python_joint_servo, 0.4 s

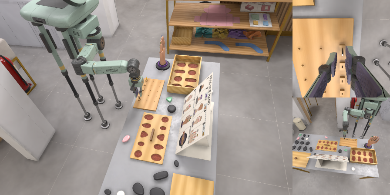R joints 73 101 -84 90 -79 95 97, 716 -248 75, 0 1 -100, -98 -18 0, 16. Torso joints 609. Base. Camera 1274 -1027 1125, -36 55 -75, 89 44 -10
arm.servo_j([1.271, 1.763, -1.475, 1.565, -1.373, 1.661, 1.698])
arm.gripper.move(0.016)
torso.move(0.609)
base.move(0.000, 0.000, 0.000)

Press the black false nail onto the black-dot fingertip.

arm.servo_j([1.280, 1.744, -1.492, 1.587, -1.391, 1.640, 1.694])
